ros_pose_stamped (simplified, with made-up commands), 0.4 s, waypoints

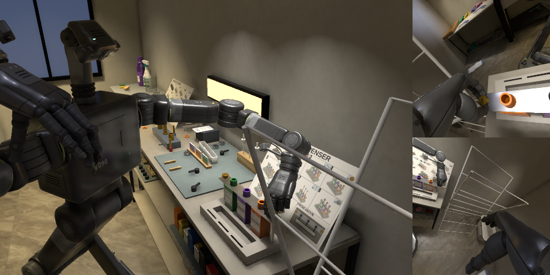R 322 -343 548, 0 0 -100, 89 45 0, 96, tips 15 -12 123, 21 106 124, 4 106 125, -13 107 122, -28 104 102. L 520 202 156, 0 0 -100, 15 99 0, 19, tips 15 -31 124, 24 -65 125, 6 -64 125, -10 -43 56, -22 -42 51. Base. Camera 713 -606 736, -43 82 -37, 89 46 -2
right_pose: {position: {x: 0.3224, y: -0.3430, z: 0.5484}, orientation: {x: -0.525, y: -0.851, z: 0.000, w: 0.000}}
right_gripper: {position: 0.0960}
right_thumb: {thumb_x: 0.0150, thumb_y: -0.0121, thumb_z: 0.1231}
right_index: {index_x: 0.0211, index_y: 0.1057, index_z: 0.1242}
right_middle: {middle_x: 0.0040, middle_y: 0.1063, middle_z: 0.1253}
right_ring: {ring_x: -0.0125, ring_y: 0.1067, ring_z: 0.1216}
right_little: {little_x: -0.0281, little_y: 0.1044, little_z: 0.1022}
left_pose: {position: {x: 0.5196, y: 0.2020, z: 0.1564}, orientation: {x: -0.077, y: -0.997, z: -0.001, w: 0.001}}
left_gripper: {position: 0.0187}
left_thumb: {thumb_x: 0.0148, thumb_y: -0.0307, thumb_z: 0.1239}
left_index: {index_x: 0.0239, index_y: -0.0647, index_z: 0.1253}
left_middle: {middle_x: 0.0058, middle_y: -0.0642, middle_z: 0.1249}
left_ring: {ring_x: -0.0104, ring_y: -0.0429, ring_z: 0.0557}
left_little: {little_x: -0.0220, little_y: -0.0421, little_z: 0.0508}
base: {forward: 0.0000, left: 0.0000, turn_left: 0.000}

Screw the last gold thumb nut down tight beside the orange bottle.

right_pose: {position: {x: 0.3228, y: -0.3434, z: 0.5480}, orientation: {x: -0.526, y: -0.850, z: -0.001, w: 0.001}}
right_thumb: {thumb_x: 0.0149, thumb_y: -0.0120, thumb_z: 0.1231}
left_pose: {position: {x: 0.5198, y: 0.2018, z: 0.1562}, orientation: {x: -0.477, y: -0.879, z: -0.003, w: -0.001}}
left_gripper: {position: 0.0037}
left_thumb: {thumb_x: 0.0146, thumb_y: -0.0468, thumb_z: 0.1189}
left_index: {index_x: 0.0219, index_y: -0.0547, index_z: 0.1223}
left_middle: {middle_x: 0.0058, middle_y: -0.0579, middle_z: 0.1217}
left_ring: {ring_x: -0.0107, ring_y: -0.0432, ring_z: 0.0556}
left_little: {little_x: -0.0215, little_y: -0.0419, little_z: 0.0512}
base: {forward: 0.0001, left: -0.0004, turn_left: -0.001}
